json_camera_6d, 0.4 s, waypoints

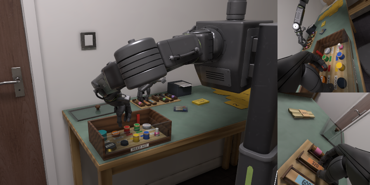R 30 45 1431, -2 93 36, -91 13 -40, 9, tips 12 28 104, 20 49 106, 5 50 105, -9 36 47, -18 35 43. L -58 111 921, 1 95 31, -41 29 -87, 38, tips 13 -14 104, 20 -65 105, 5 -65 105, -9 -34 55, -18 -33 50. Base. Camera 500, 0 -95 -31
{"right": {"position": [0.030, 0.045, 1.431], "rotation": [0.414, 0.333, -0.847, -0.910, 0.126, -0.395], "gripper": 0.009, "thumb": [0.012, 0.028, 0.104], "index": [0.020, 0.049, 0.106], "middle": [0.005, 0.050, 0.105], "ring": [-0.009, 0.036, 0.047], "little": [-0.018, 0.035, 0.043]}, "left": {"position": [-0.058, 0.111, 0.921], "rotation": [0.913, 0.122, -0.389, -0.407, 0.286, -0.867], "gripper": 0.038, "thumb": [0.013, -0.014, 0.104], "index": [0.020, -0.065, 0.105], "middle": [0.005, -0.065, 0.105], "ring": [-0.009, -0.034, 0.055], "little": [-0.018, -0.033, 0.050]}, "base": [0.000, 0.000, 0.000]}

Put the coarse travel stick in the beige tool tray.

{"right": {"position": [0.032, 0.045, 1.431], "rotation": [0.414, 0.333, -0.847, -0.910, 0.126, -0.395], "gripper": 0.000, "thumb": [0.014, 0.043, 0.099], "index": [0.018, 0.040, 0.103], "middle": [0.005, 0.044, 0.103], "ring": [-0.009, 0.036, 0.047], "little": [-0.018, 0.034, 0.044]}, "left": {"position": [-0.058, 0.111, 0.921], "rotation": [0.910, 0.124, -0.395, -0.414, 0.277, -0.867], "gripper": 0.038, "thumb": [0.013, -0.014, 0.104], "index": [0.020, -0.066, 0.105], "middle": [0.005, -0.065, 0.105], "ring": [-0.009, -0.034, 0.055], "little": [-0.017, -0.033, 0.049]}, "base": [0.000, 0.000, 0.000]}
